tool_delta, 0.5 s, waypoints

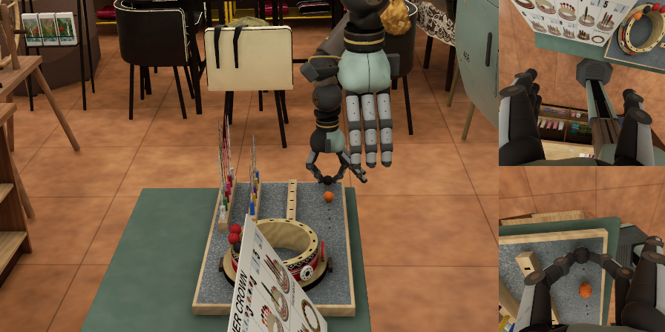R 167 893 1680, 1 100 0, 100 -1 -8, 17, tips 0 -18 144, 23 94 136, 0 17 146, -23 95 136. L 154 468 1013, 0 100 0, -5 0 100, 126, tips 0 76 145, 23 -74 147, 0 -74 147, -23 -74 147. Base. Camera 1727, -2 45 89, 100 5 0

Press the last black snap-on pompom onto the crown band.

R477495470500500500485t500511496i500491505m500483494r500492506 L500500500500500500500 B500500500
